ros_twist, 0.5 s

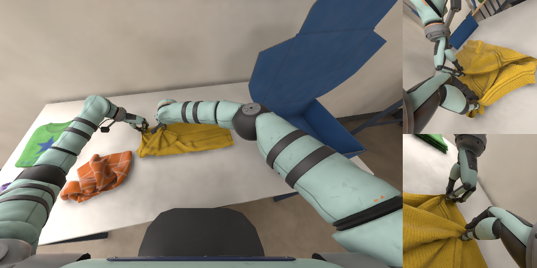R 542 186 39, 0 0 -100, 79 61 0, 0, tips 12 35 106, 18 43 106, 3 39 106. L 530 284 28, 1 -7 -100, -21 98 -7, 0, tips 12 -29 105, 18 -40 105, 3 -40 104. Base. Head 0 48. Camera 134 2 563, 57 0 -82, 0 -100 0

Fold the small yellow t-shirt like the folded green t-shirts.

right_twist: {linear: {x: 0.007, y: 0.002, z: -0.025}, angular: {x: 0.00, y: 0.00, z: 0.00}}
right_gripper: {position: 0.000}
right_thumb: {thumb_x: 0.000, thumb_y: 0.000, thumb_z: 0.000}
right_index: {index_x: 0.000, index_y: 0.000, index_z: 0.000}
right_middle: {middle_x: 0.000, middle_y: 0.000, middle_z: 0.000}
left_twist: {linear: {x: 0.000, y: 0.000, z: 0.000}, angular: {x: 0.00, y: 0.00, z: 0.00}}
left_gripper: {position: 0.000}
left_thumb: {thumb_x: 0.000, thumb_y: 0.000, thumb_z: 0.000}
left_index: {index_x: 0.000, index_y: 0.000, index_z: 0.000}
left_middle: {middle_x: 0.000, middle_y: 0.000, middle_z: 0.000}
cmd_vel: {linear: {x: 0.000, y: 0.000}, angular: {z: 0.000}}
head: {pan: 0.00, tilt: 0.00}
